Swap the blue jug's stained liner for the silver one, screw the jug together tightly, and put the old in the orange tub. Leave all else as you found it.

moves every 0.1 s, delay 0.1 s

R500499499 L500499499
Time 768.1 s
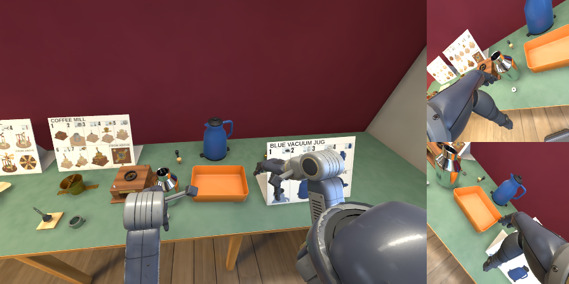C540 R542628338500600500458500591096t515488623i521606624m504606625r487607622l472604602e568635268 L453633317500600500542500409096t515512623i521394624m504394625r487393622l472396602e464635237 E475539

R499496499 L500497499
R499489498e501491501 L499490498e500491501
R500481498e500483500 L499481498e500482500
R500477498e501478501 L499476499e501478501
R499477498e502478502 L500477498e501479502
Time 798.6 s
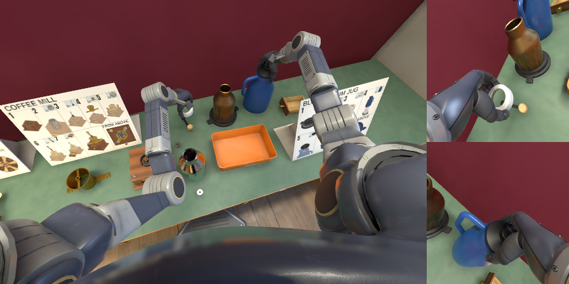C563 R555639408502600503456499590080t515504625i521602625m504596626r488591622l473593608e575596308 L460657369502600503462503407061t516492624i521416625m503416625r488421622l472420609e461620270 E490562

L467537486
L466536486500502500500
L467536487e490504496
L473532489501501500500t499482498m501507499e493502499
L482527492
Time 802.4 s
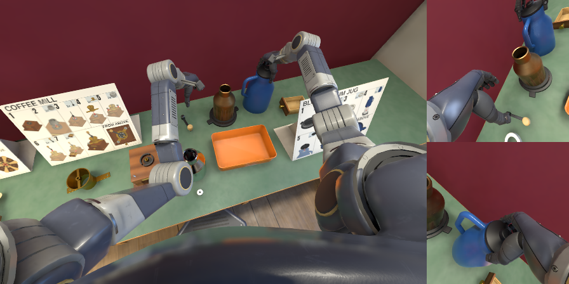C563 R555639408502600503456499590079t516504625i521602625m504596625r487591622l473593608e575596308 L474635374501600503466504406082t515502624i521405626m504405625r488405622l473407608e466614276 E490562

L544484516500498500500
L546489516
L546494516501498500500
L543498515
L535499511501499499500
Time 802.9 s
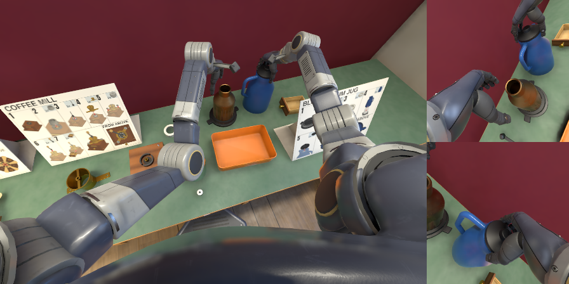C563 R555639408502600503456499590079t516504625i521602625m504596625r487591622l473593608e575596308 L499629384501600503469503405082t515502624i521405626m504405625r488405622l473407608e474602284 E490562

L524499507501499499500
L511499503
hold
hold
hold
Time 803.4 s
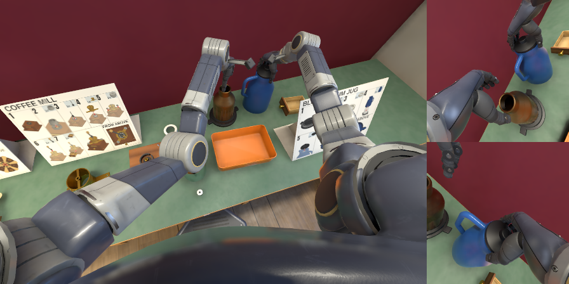C563 R555639408502600503456499590079t516504625i521602625m504596625r487591622l473593608e575596308 L508629387501600503470504405082t515502624i521405626m504405625r488405622l473407608e476595287 E490562

L499500498
hold
hold
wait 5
L498507498t500495500i500504500m500505500r500504500l500501500
L498515498
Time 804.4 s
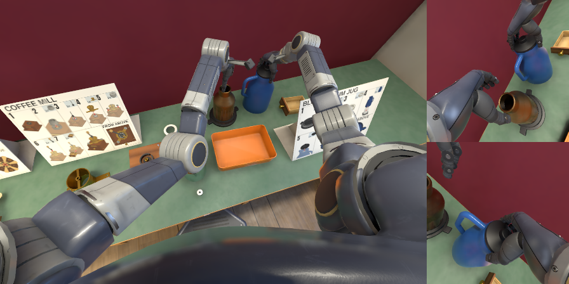C563 R555639408502600503456499590079t516504625i521602625m504596625r487591622l473593608e575596308 L508629387501600504470504405082t515502624i521405626m504405625r488405622l473407608e476595287 E490562

L498520498i500504500r500504500
L498521498t500496500
L498519498t500499500e500501500
L498514498l499496499
L499507498t500501500
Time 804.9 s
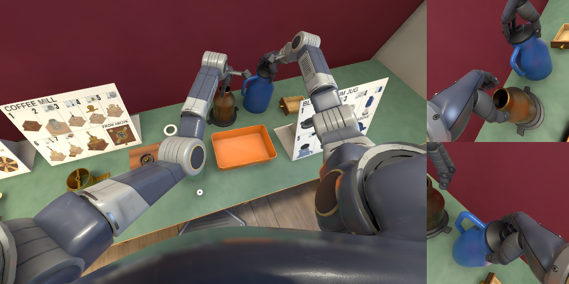C563 R555639408502600502456499590079t516504625i521602625m504596625r487591622l473593608e575596308 L508640387501600503470503405071t515496625i521409626m504409625r488409622l474411609e475598286 E490562

L499502498
hold
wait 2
R499500498t500520499i499493502m500492500l500501500 Lt500492500i500508500m500508500r500508500l500508501
Rt501500500i500499500m500499500r500500501l500501500 L499497498t500489500i500511500m500512500r500512500l500512501
Rt500499500i500501500m500501500r500502500 L499489498t500489500i500511500m500512500r500512500l500511500
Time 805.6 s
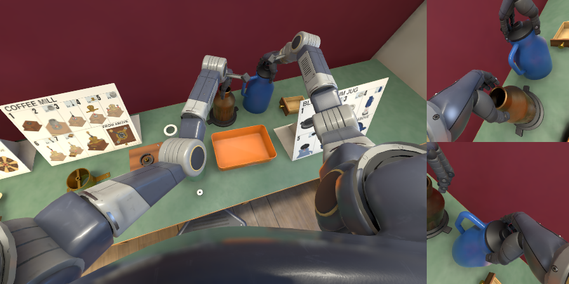C563 R555639408502600503456499590081t516504625i521604625m504597625r487591622l473593608e575596308 L508642387501600504470504405064t515492625i521414626m504414625r488414622l473413610e475598286 E490562

R499497498t500498500i500501500m500503500r500503500l500502499 L499480499t500490500i500511500m500511500r500510500l500506499
R499486498t500497500i500502499m500504500r500504500l500504498 L495474499t500503500i500501500m500502500r500505500
R499472498500499500500t500490499m500508500r500509500l500508496 L489473498500499500500t501492499i500503499m500501499l500502500
R498461497t500490499m500505500l499509496 L475478498t501490498i500505499m500503499r500502500l500503500
R495458494500499500500m500501500r500506499l499506497 L462482498500498500500t501488498i500507499
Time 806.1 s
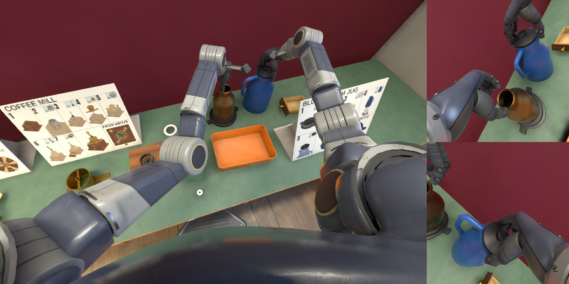C563 R555633408502600502455499589089t516498624i521603625m504602626r487597623l473594607e576594308 L505632387501600504471504405048t515486625i521423625m504423625r488425622l473422609e476597286 E490562

R488469485500498500500m500498500l499505498 L454485499t500501500i500500501m500500501
R480483476500497500500i500503499 L451486499499498500500t500492499i500504500m500502500
R472496467500497500500t500501501i500501500e507516486 L450487498499497500500t499504501i500499500m500499500
R467502461500497500500 L451486498500497500500t500494499i500504499m500503499
R466505458500497500500 L451486498500498500500t499505501i500498500m500500501
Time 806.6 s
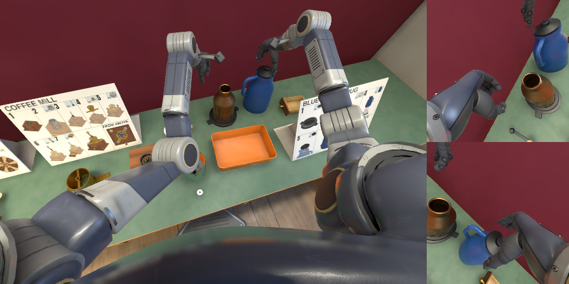C563 R547620399502600503452498588096t515491624i521602625m504603625r487603622l472602604e580596305 L481623387501600503474504403031t516474623i521429625m504427625r488427622l473424609e470600287 E490562

R465505458500497500500 L450486499500498500500m500500501e487495510
R465505459499496500500 L450486499500497500500
R465505459499496500500 L451486499
R465506459499497500500 L451486499500498501500t500501500
R465505459500497500500e494514487 L451486499500497500500
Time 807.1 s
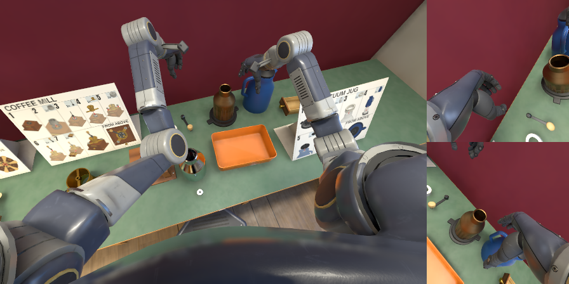C563 R526623374502600504446498584096t516492624i521603625m504603626r487603622l472602604e578610293 L452615387501600504479504402037t515479624i521427625m504427626r488427622l473424609e460598293 E490562

R465505458500496500500 L451486498500497500500
R466505458499496500500 L452486498500498500500
R465505459499496501500 L456487498500498500500
R465505459500496500500 L462489499500498500500
R466505459500497500500 L472492499
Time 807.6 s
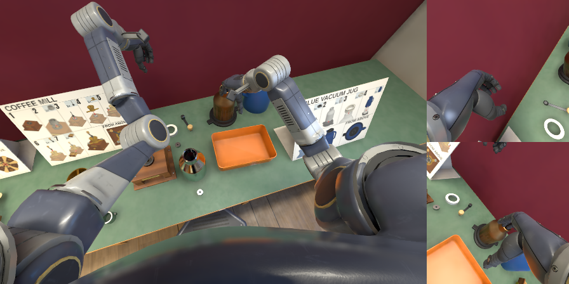C563 R510626354501600504441498581096t516492624i521603625m504603626r487603622l472602604e574617287 L428609387501600504483504402037t515479624i521427625m504427626r488427622l473424609e450594298 E490562

R466505459500497500500e488509495 L480493499500499500500
R466505459500496500500 L490497498
R466505459500496500500
R466505459500496500500 L500499499
R467505459500497500500
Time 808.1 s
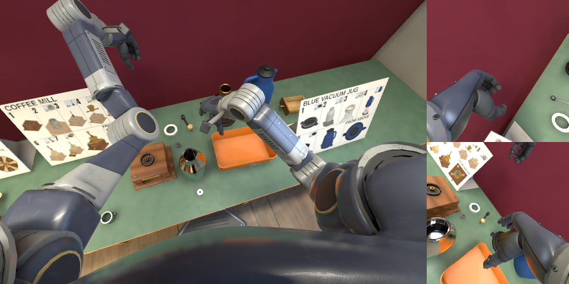C563 R491629331501600505436497577096t516492624i521603625m504603626r487603622l472602604e566623284 L419606387501600503485503401037t515479624i521427625m504427626r488427622l473424609e445591300 E490562

R467505460500497501500
R469505462499496500500e483501506
R476504470e486499508
R483502479500498500500e489499505
R491501488e495500502
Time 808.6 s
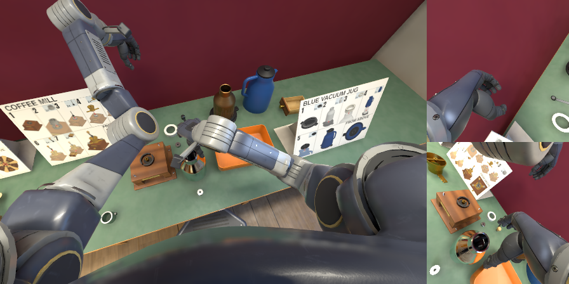C563 R474632311501600504431498573096t516492624i521603625m504603626r487603622l472602604e557625285 L419606387501600503485504401037t515479624i521427625m504427626r488427622l473424609e445591301 E490562

Re499500501
hold
hold
hold
hold
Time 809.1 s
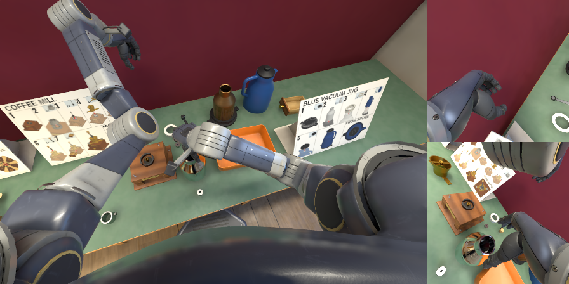C563 R472632309501600504431497572096t516492624i521603625m504603626r487603622l472602604e555625285 L419606387501600503485503401037t515479624i521427625m504427626r488427622l473424609e445591300 E490562

hold
hold
L502499499
R501500500
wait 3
R502507497t499509500i500493500m500492500r500491500l500496502 Lt500509500i500491500m500492499r500491500l500493500
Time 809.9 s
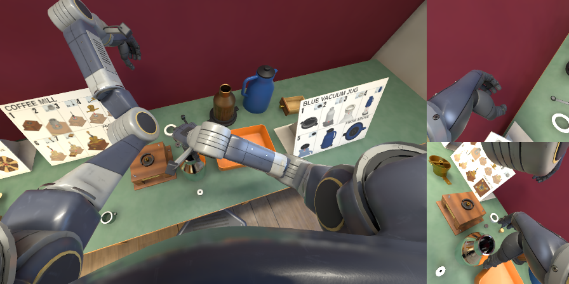C563 R472632309501600504431497572096t516492624i521603625m504603626r487603622l472602604e555625285 L420606387501600503485504401037t515479624i521427625m504427626r488427622l473424609e445591300 E490562

R503516495t499512500i500489500m500489500r500488500l500493503 Lt500517500i500483500m500483499r500486500l500484499
R503521496t500508500m500495500r500495500l500496502 Lt500521500i500479500m500481500r500483501l500481497
R502523497t500506501i500497500m500499500r500496500l500495503e509508477 Lm500486500r500485500
R502520498t500501500i500498500m500497500e507505482 Ll500495498
R501514499t500508500i500496500m500497500e505503488
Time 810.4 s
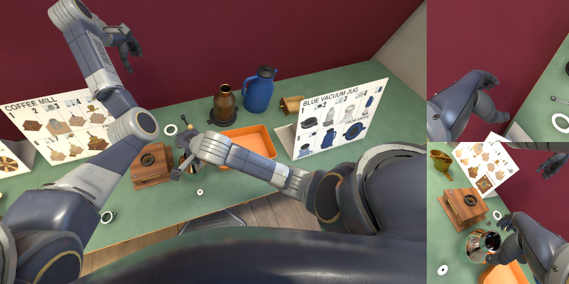C563 R473641308501600504431497572075t515503625i521592625m504595626r487594622l472596606e559628276 L420606387501600503485504401078t515499624i521406625m504407625r488408623l473405607e445591300 E490562

R500507499t501518499i500491500m500495500e502501494
Rt500498500i500501500m500498500e501500499
Ri500503500
Rt500488499
Rt500495499
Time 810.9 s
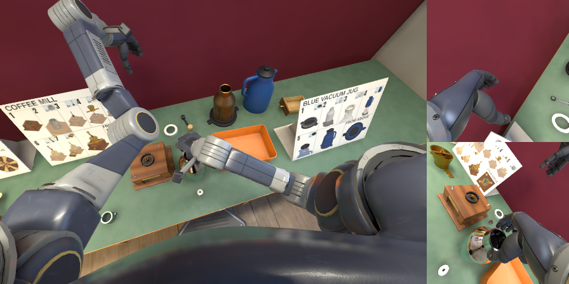C563 R473645308501600504431497572067t515507625i521589626m504590626r487591622l472591609e560629272 L420606387501600503485503401082t515502624i521405625m504405625r488404622l472404606e445591300 E490562

Rt500499500
hold
Rt500501500
Rt500504500i500496500m500496500r500496500l500495501
Rt500511500i500489500m500488500r500488500l500488501
Rt500511500i500489500m500488500r500488500
Rt500511500i500489500m500488500r500488500l500494499
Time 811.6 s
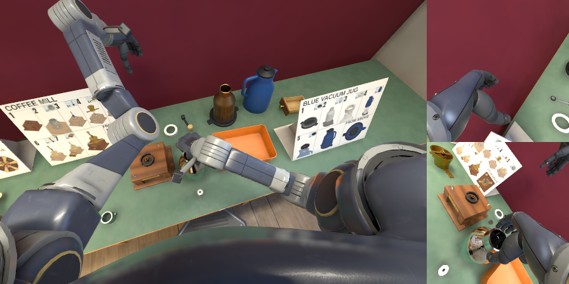C563 R473645308501600504431497572054t515512625i521581626m504580626r487581622l473580610e560629272 L420606387501600503485503401082t515502624i521405625m504405625r488404622l472404606e445591300 E490562

Rt500499500i500495500m500494500r500495500l500500499
Rt500503499i500498499m500499499r500495500l500497500
Rt501516498i500493499m500497499
Rt502528495i499489498m500495498l500497500
R501498499t502529494i499486498m500493498
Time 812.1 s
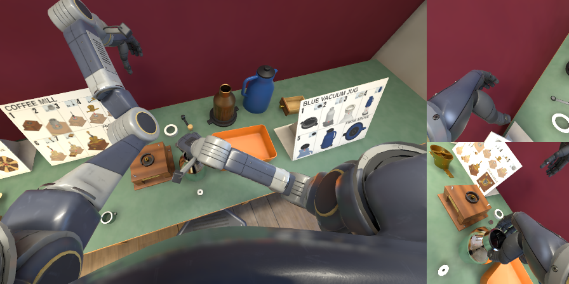C563 R473645308501600504431498572049t515514624i521579625m504578625r487574622l473576610e560629272 L420606387501600503485503401082t515502624i521405625m504405625r488404622l472404606e445591300 E490562

R501489499t502529494i499482497m500489498r500498500l500498500
R503477500500501500500r500497500l500497500
R511468504500504500500i500481497
R519462508501506501500 L502500498
R525460510501507500500e501491525 L513502498
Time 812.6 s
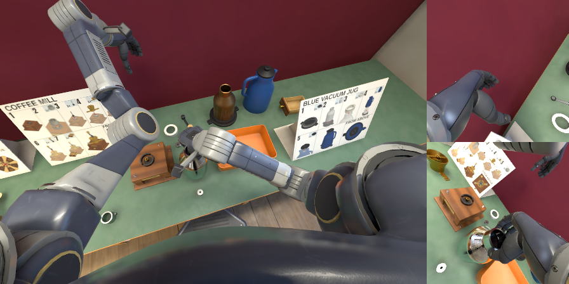C563 R477633310500600504434497575048t515514624i521579625m503577626r487571622l473573609e558627279 L420606387501600503485504401082t515502624i521405625m504405625r488404622l472404606e446591300 E490562

R530462511500507500500e503488526 L526505498500501501500
R535469513499507500500e509490516 L539509499500502501500e521508493
R540476516500508500500e513493506 L547511499500502500500e524509491
R543483518500508499500e517498496 L550512499500502500500e523509490
R544489518500508499500e518500489 L550512498500503500500e521508490
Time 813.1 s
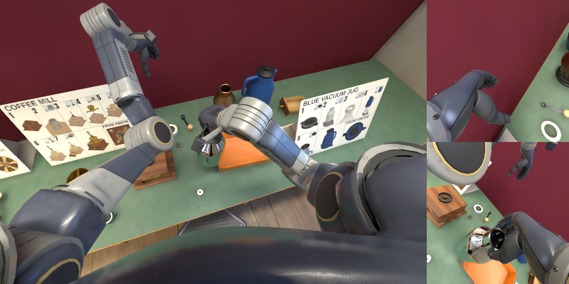C563 R495618317500600504445497583048t515514624i522578625m503577626r487571622l473573609e561623285 L438611387501600503482503402082t515502624i521405625m504405625r488404622l472404606e454595297 E490562

R544494518500508500500e518503483 L550512498
R544498519500508500500e515504480 L549513499500503500500
R544501519500507499500e512504479 L549512499500503500500
R544503519500507499500e510504479 L549512499501502499500
R544505519500508499500e507505481 L550513498500503499500
